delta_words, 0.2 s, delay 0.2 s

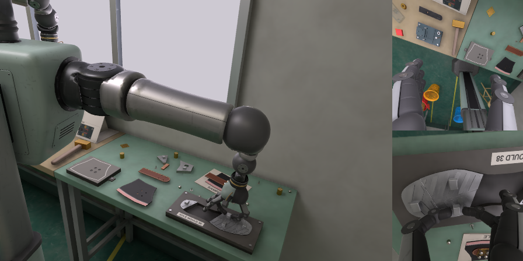R 171 671 737, -9 100 4, -88 -9 46, 17, tips 0 -19 129, 23 84 142, 0 15 130, -23 93 137. L -552 306 1068, 0 100 0, 98 0 -19, 126, tips 0 76 145, 23 -74 147, 0 -74 147, -23 -74 147. Base. Camera 701, 3 42 91, 100 -8 0

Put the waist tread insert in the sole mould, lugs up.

R left 8 up 26 away 16 ccw 1 open 1t500500500i500518487m500502500r500508494 L right 0 B500500500
